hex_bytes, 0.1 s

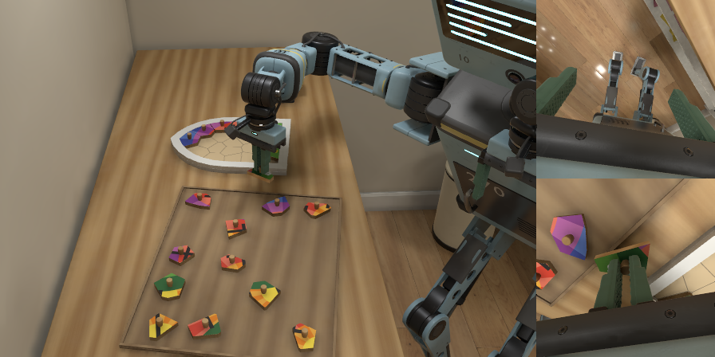R -22 837 1167, -1 100 -1, -79 0 61, 11. L 395 626 752, 0 100 0, -66 0 75, 110. Base. Camera 915, 0 60 80, 100 1 0

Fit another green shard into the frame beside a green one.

7278787FF803806726F02800800800800800800000800800800
